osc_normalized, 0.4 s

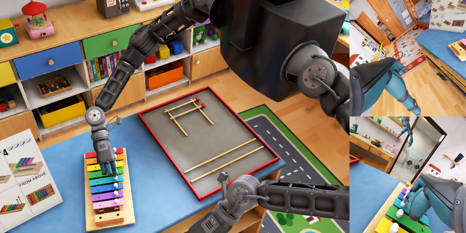R 502 -136 69, 1 34 -94, 26 91 33, 0, tips 21 44 80, 17 48 125, 6 44 75, -10 40 66. L 429 319 239, 0 0 -100, -100 0 0, 96, tips 15 12 123, 21 -106 124, 4 -106 125, -13 -107 122. Camera 716 664 1171, -36 -61 -71, -86 50 1

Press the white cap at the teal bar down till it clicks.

[-0.010, -0.003, -0.051, 0.000, 0.000, 0.000, 1.00, 0.000, 0.000, 0.000, 0.000, 0.000, 0.000, 0.000, 0.000, 0.000, 0.000, 0.000, 0.000, 0.000, 0.000, 0.000, 0.000, 0.000, 0.000, -1.00, 0.000, 0.000, 0.000, 0.000, 0.000, 0.000, 0.000, 0.000, 0.000, 0.000, 0.000, 0.000]
